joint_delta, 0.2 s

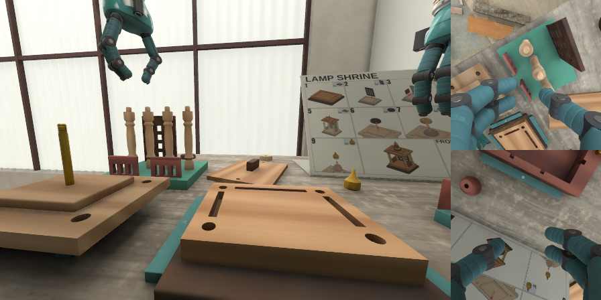R joints 130 112 -83 116 111 -99 -70, 399 -404 151, 0 0 -100, -22 98 0, 44, tips 0 -32 145, 12 29 146, -12 29 146. L joints 149 54 -99 72 -58 97 1, 568 129 231, 0 -1 -100, 70 -72 0, 25, tips 0 23 145, 12 -19 146, -12 -19 146. Torso joints 355. Base. Camera 183 -13 116, 98 -14 -14, -14 -99 0

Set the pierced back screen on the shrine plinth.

R500500500501500500501501t500500500i500502500m500502500 L491466493440499502532491t500497500i500501500m500501500
